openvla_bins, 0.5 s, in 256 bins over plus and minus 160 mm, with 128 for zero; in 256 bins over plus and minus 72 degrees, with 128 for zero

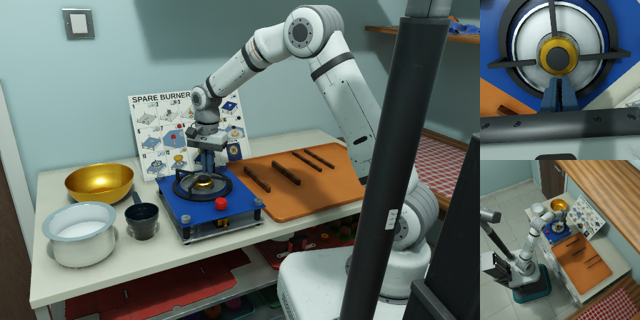R -98 27 1067, -2 91 41, -94 -15 29, 5. Base. Camera 585, 3 -91 -42

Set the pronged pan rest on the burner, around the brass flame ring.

128 129 129 128 128 128 47 128 128 128
